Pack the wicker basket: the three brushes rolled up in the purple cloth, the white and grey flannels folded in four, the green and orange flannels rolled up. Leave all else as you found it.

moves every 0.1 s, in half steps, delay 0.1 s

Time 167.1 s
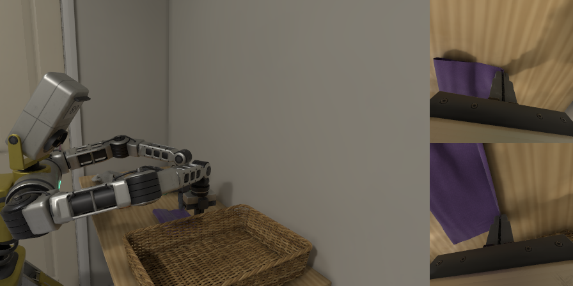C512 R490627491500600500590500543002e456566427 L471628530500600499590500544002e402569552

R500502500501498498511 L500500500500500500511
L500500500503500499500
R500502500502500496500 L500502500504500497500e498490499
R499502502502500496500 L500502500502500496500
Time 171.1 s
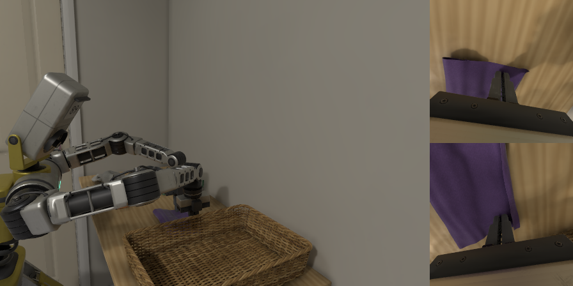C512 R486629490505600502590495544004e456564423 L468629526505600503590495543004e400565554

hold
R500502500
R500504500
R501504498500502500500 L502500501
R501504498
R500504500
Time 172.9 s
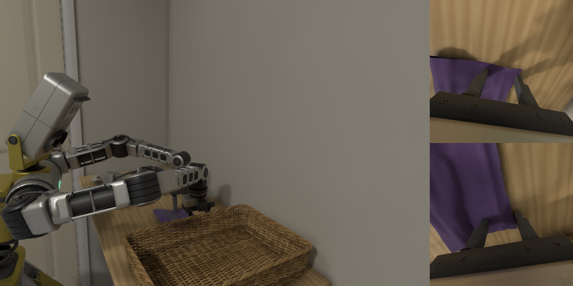C512 R491629492505600503590495543054e456566426 L473629529505600502590495543054e402568551

R511502506 L511504506
R508502502
hold
R502504501
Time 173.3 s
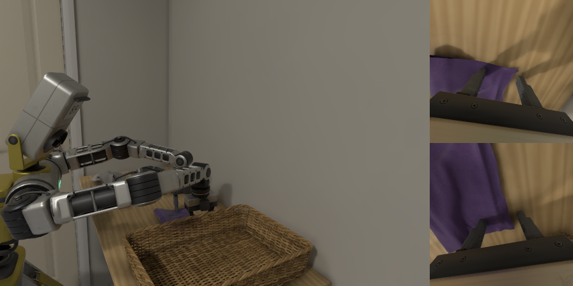C512 R493629493504600502590495543064e456567428 L475629529504600502590495543064e403569550

hold
hold
R502492501501500498511 L501488503
R502478501 L500474504
R502470501 L498464504
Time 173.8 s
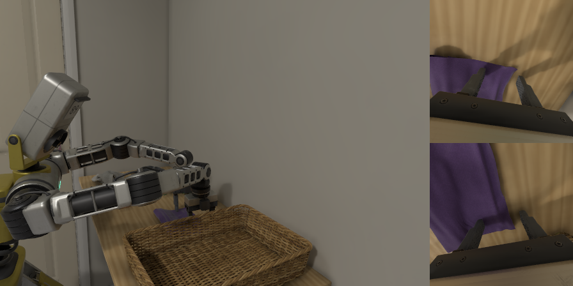C512 R493628493504600502590495543075e456567428 L475628530504600502590495543064e403569550

R498470499 L494464506500500500526
R488474500499498502500 L477466521497498496500
R478476502 L456466538493494492500
R473478503499498502500 L446464548491494491500e436466579
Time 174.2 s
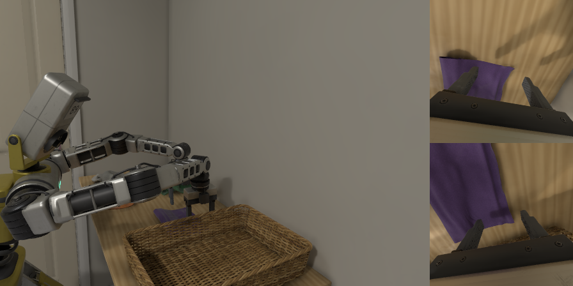C512 R492622493504600502590495543075e456564428 L471620533507600501590494544090e400565553

R474480502498498504500 L445464545493494492500
R475480500 L445464543493494492500
R474480502498498504500 L444466547491494491500
R474478502 L446466548491494491500
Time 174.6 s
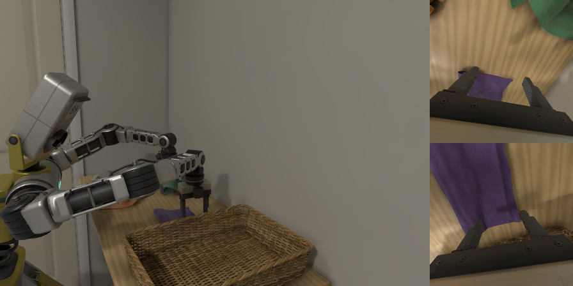C512 R486618493502600501590497544075e455561427 L459612543514599496587490549090e386559569

R473480503498498504500 L445466545493496492500
R471490507 L439474544489498494500e422500546
R467500514 L435482544484500496500e419508544
R466504516 L433488543484500496500
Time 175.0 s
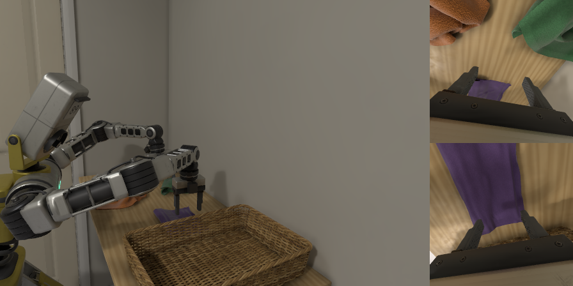C512 R480615494500600500589500545075e454559426 L446606553521597489585488552090e369558581

R466504516 L433488543484500496500
R466506516 L433486543484500496500
R464506515 L433486543484500496500
R464504515 L433486543484502496500
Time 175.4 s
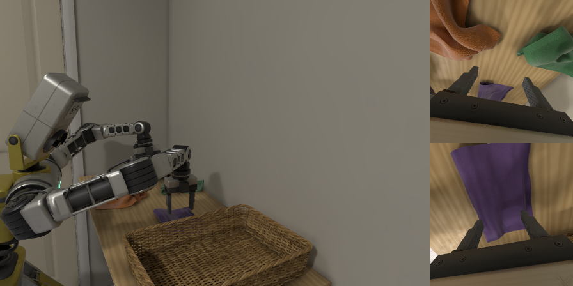C512 R472616498500600500589499545075e453558428 L431603562525594477584491553090e350564589

R466504516 L433486543484502496500
R465506517 L433488543483500498500
R467506514 L439488540484500496500
R480502507 L463494525490500497500
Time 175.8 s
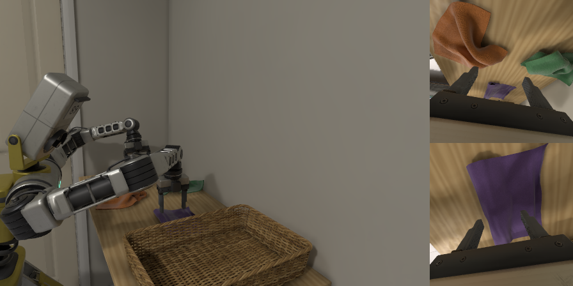C512 R464617501500600500589499546075e453557429 L416600572528590465584495554090e334571592

L487498507
R500502500
hold
hold
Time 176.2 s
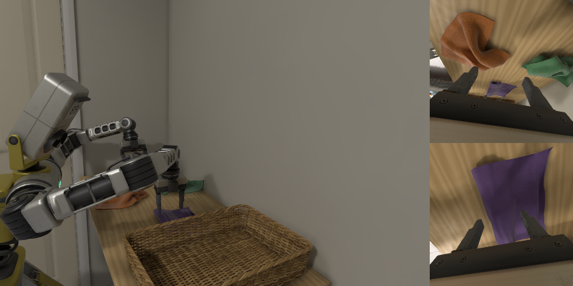C512 R463617502500600500589500545075e453557430 L413599573529588463584495554090e329573592

hold
R497514501500500500503
R495530502e502504505
R494538503498502499500
R494534503
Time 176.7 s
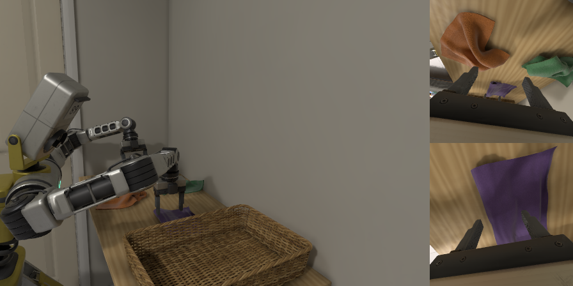C512 R462620502500600500589500545078e453558430 L413599573528588463584496554090e329573592

R496528503
R500520500
R500518500
R500516500
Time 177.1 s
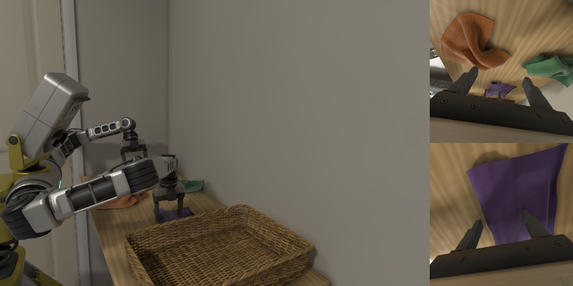C512 R461626502501600499589500545078e454560432 L413599573528588463584496554090e329573592

R500510500
hold
hold
R500500500500500500492
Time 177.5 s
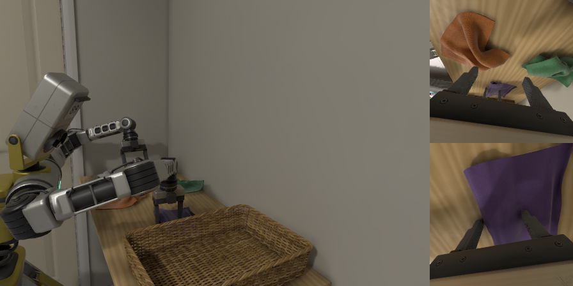C512 R461629502501600500589499545078e454561432 L413599573528588463584496554090e329573592

hold
R500500500500500500493
R498500499
R498500499500500500490
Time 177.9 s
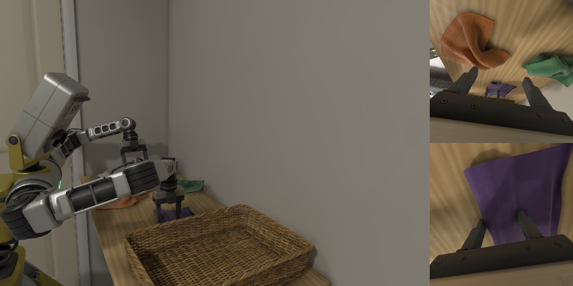C512 R461629502501600500589499545063e454561432 L413599573528588463584496554090e329573592

R498500499500500500490
hold
hold
R500500500500500500492
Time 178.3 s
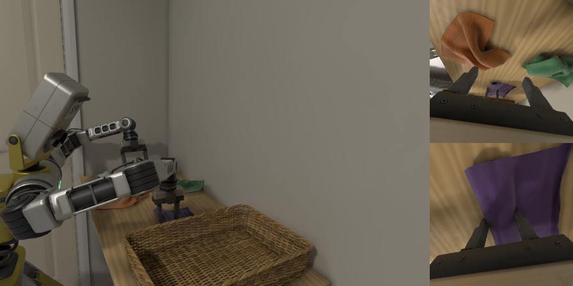C512 R461629502501600500589500545053e454561432 L413599573528588463584496554090e329573592

R498500499
hold
hold
R500500500500500500492
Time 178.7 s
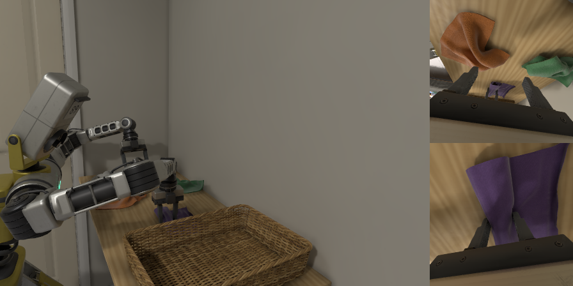C512 R461629502501600500589500545045e454561432 L413599573528588463584496554090e329573592

hold
R498500499500500500503
hold
hold
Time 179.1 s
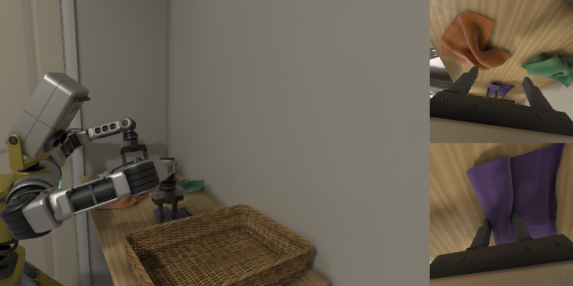C512 R460629502501600500589500545040e454561431 L413599573528588463584496554090e329573592

R500500500500500500490
R500500500500500500490
R500500500500500500490
R500502500499500502490
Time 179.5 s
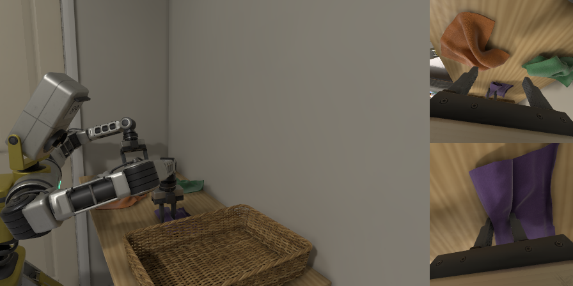C512 R460628502501600500589499545031e454561431 L413599573528588463584495554090e329573592

R502502501499500502490
R502502501500500500490
R500500500500500500490
R501500498
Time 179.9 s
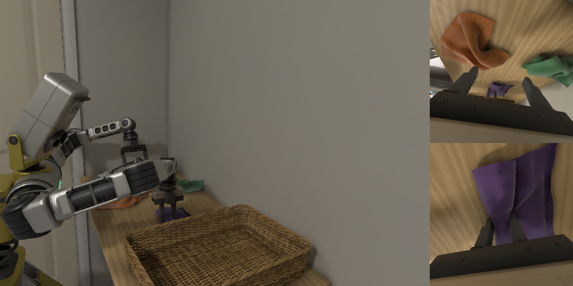C512 R460629502500600499589500545030e454561431 L413599573528588463584496554090e329573592

hold
hold
hold
hold
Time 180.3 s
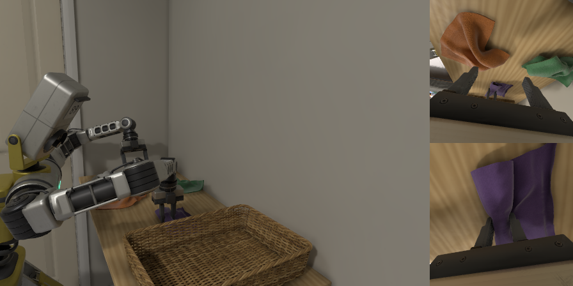C512 R460628502500600499589500545030e454561431 L413599573528588463584495554090e329573592

hold
hold
hold
hold
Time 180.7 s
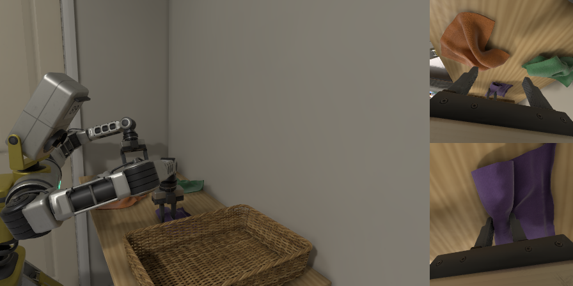C512 R460629502500600499589500545030e454561431 L413599573528588463584496554090e329573592

hold
hold
hold
hold
